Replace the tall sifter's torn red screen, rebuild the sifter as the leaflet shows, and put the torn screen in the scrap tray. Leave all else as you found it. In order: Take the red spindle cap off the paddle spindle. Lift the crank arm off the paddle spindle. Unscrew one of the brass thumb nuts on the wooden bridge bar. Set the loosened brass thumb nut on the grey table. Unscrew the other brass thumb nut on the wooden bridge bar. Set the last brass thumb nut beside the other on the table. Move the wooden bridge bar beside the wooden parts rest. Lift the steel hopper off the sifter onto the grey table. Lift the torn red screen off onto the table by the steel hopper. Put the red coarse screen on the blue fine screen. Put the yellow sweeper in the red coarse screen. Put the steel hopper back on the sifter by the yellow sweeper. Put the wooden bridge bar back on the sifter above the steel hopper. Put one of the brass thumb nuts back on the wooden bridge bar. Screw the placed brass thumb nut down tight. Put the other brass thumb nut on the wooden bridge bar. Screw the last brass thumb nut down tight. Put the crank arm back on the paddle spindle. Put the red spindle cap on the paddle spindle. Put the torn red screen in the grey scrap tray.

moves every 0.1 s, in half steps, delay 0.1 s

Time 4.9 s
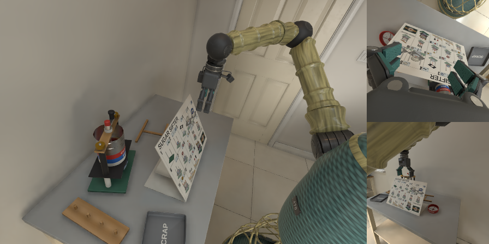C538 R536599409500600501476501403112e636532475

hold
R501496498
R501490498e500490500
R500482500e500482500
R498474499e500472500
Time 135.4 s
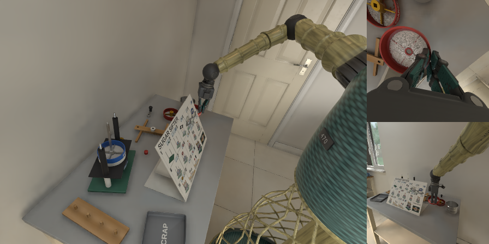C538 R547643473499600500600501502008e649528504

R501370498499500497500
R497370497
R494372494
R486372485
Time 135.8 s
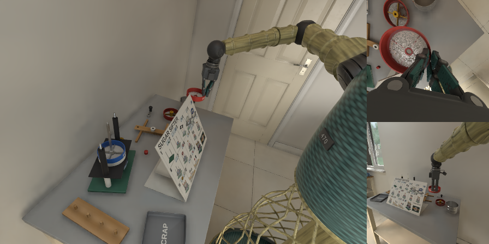C538 R547615473499600500600501502008e661532503

R478374476
R465382461501498498500
R453392446e434428501
R437412430e415414497
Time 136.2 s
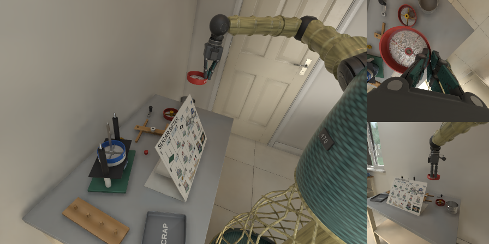C538 R544592469500600500600500502008e658525504

R426438418
R416462411
R412482403
R413502401e376432467
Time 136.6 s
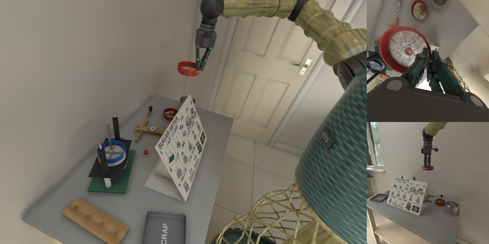C538 R527575452501600501600499503008e636505501

R414514404
R415524406
R415530406e377468451
R416536404499498504500e380484449
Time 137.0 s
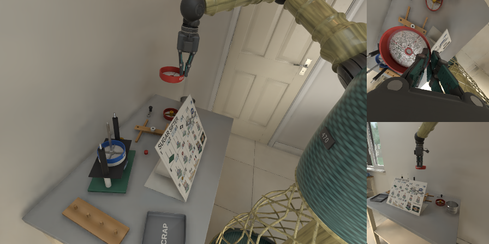C538 R509577432501600501600499503008e608491492

R415540406e382490444
R417542409e384494438
R417542409e386502432
R417542409e391510430
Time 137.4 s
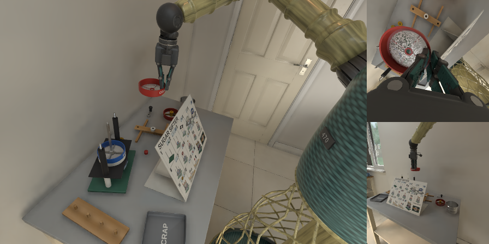C538 R491586412501600501600499504008e582488480

R417542409e396516427
R418538410e403518425
R423534413e411520424
R434522427e431516435
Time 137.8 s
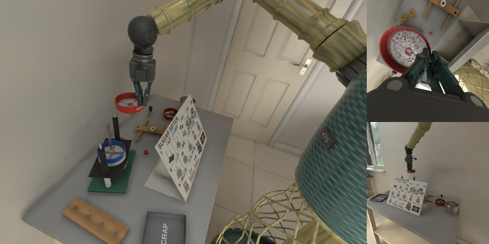C538 R473594392501600500600499504008e558491464

R446512442499500502500e446514446
R463504460
R478502476
R491500491
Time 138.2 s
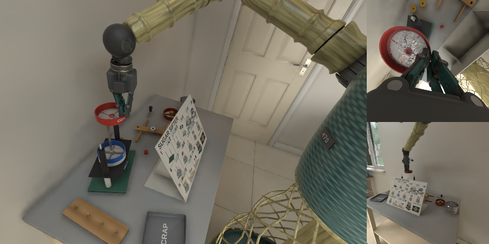C538 R461598379501600500600499504008e546494452

hold
R500498500
hold
R499500497
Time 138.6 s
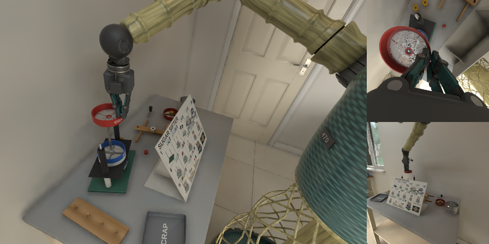C538 R460598378500600500600500504008e545494451

R497502497
R497506495
R496506492
R496506492
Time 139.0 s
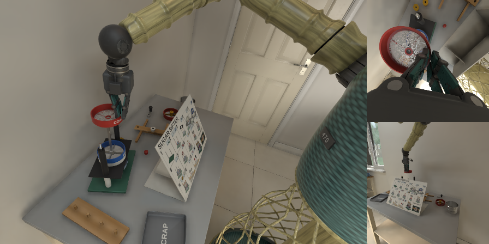C538 R460599377500600500600500504008e544494450

R496506492
R498508493
R499508496
R499510497
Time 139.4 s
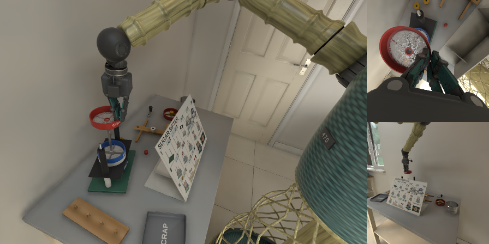C538 R459600376500600500600500504008e543495449

R500510500
R500510500
R500508500
R500508500
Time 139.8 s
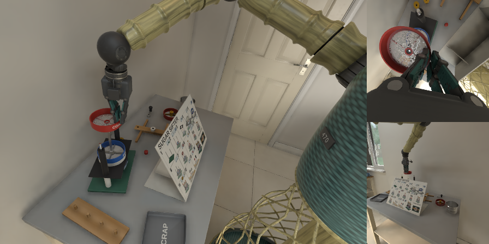C538 R459603376500600500600500504008e542496448

R500510500e499512504
R500510500
R502506501
hold
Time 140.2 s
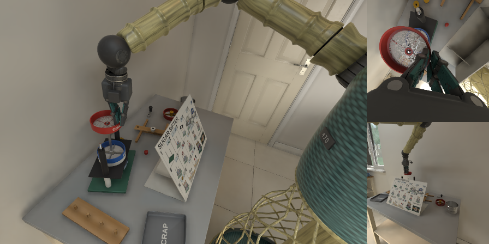C538 R459605376500600500600500504008e542498449

hold
hold
R501514498
R500534500
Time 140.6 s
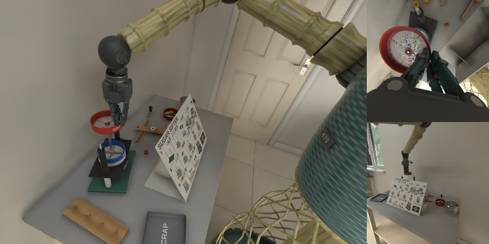C538 R459605376500600500600500504008e542498449

R500560500
R497582501e481546494
R497594501e479554493
R500596500e481556494
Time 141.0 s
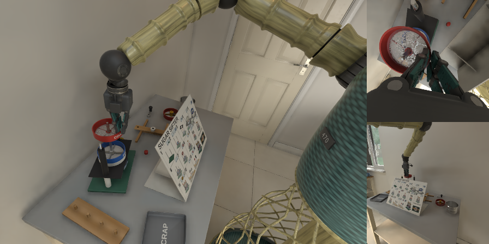C538 R459617376500600500600500504008e539504447

R500580500
R502562501
R500542500
R501530498
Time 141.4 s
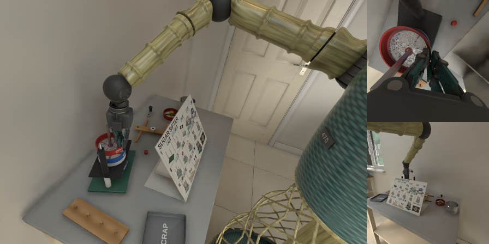C538 R459635376500600500600500504008e535514445

R500514500
hold
hold
hold
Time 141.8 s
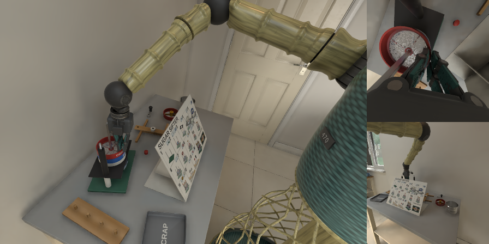C538 R459639376500600500600500504008e534516445

R501500498500500500514
hold
hold
hold
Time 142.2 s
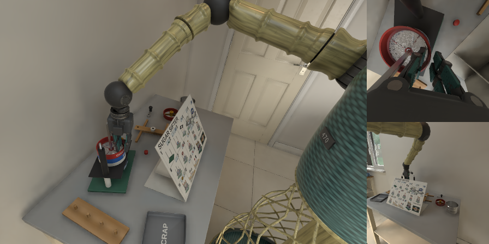C538 R459639376500600500600500504021e534516445

hold
hold
R500488500
R500476500e508492509
R500454500e509480509
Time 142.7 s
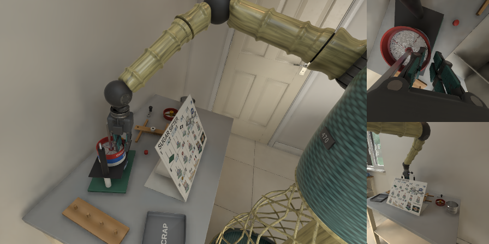C538 R459637376500600500600500504022e535515445

R502436501e513468511
R499414497e518452510
R501408498e520452511
R500414500
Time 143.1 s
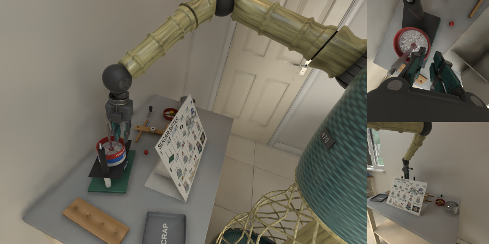C538 R459622376499600500600501504022e538508447

R501432503501502498514
R506456515503508499500
R513476532504514499500
R523496558506522500500e527486528
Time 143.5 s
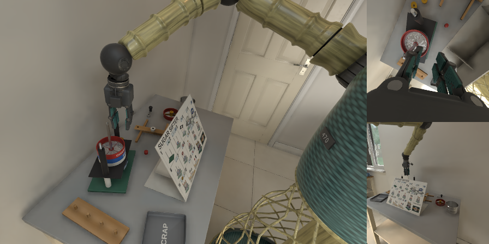C538 R460610379500600501600500500036e541499449

R530512580509530499500e530492535
R537528597511536497500e534494539
R541534604514540496500e532494536
R544540609515542494500e530502535
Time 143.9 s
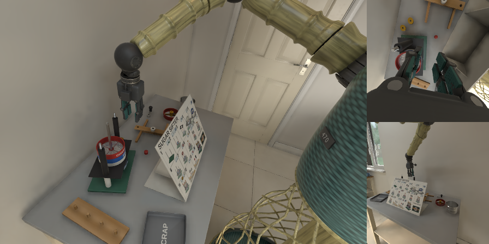C538 R467613397502600508597500477036e548497456

R544544608515542494500e527506532
R544548609513544494500e525514532
R542548609513544492500e522516528
R544550609514542490500e520522528
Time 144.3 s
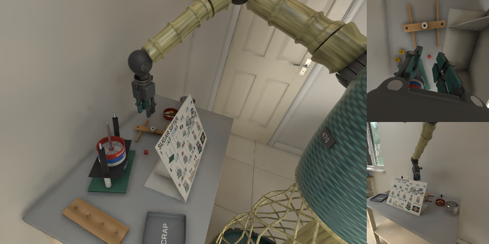C538 R476623421510598516585500447036e555498464

R543550605512542489500e517524525
R543552605512544489500e517528525
R541550604509542491500e517530525
R543552605508542488500e517534525
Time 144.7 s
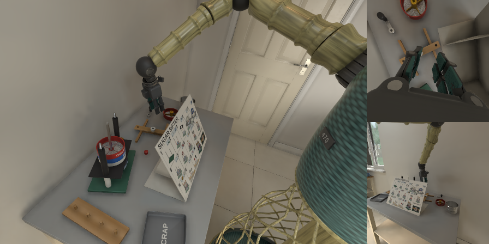C538 R485634444523595519564500423036e559503470

R543552605508542488500e515540524
R541552604508542488500e515546524
R544552603507542485500e512550521
R540550600504540487500e511550518
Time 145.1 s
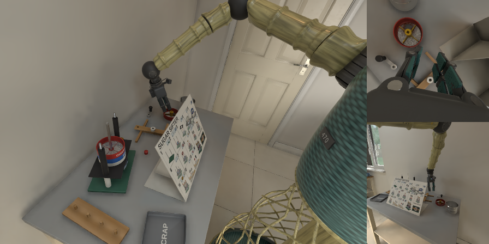C538 R495645467537592514536499407036e563512475

R538546595504538489500e509550516
R532540580503532491500e508548513
R528532562503526491500e508540509
R516518539502516494500
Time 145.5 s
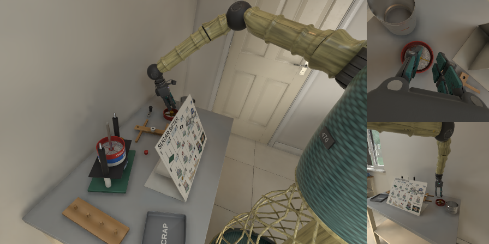C538 R502655486548588504510499400036e565523479

R511510523501510496500
R505504510
hold
R498498499502500501500
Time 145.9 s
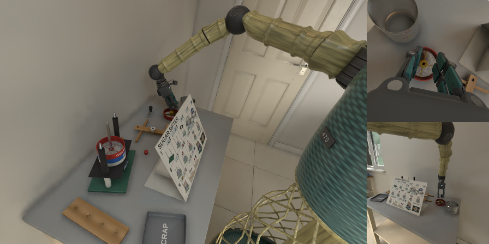C538 R505657491550587501503499400036e566527480

hold
R501500498
R500510500
R499522502500498500500
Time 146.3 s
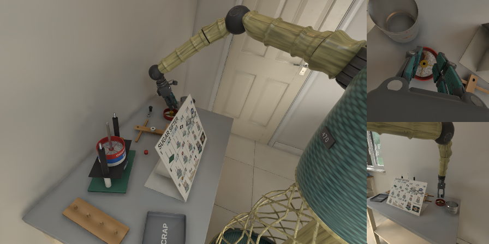C538 R505658491550587501503500400036e566527479

R499538502
R500548500
R500544500e491534495
R501530498
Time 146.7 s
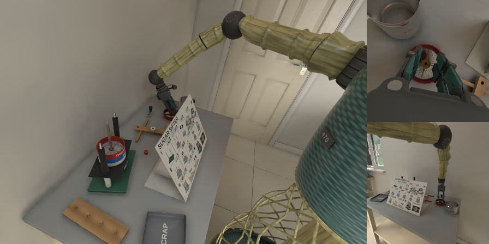C538 R504666491550586502503500400036e563533478

R503514499
hold
hold
R500498500500500500464
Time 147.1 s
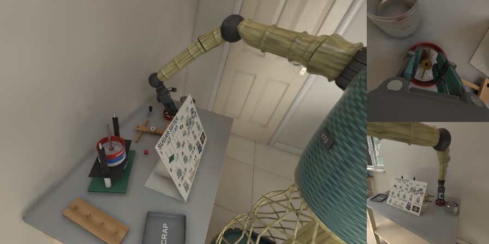C538 R505669491550587502504500400036e562536477

hold
hold
hold
hold
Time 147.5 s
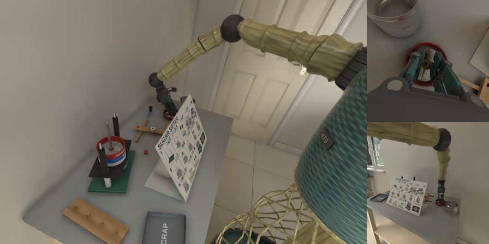C538 R504669491550587502504500400022e562536477

hold
R499488497
R499476497
R501458498500496500500
R499444496500492500500
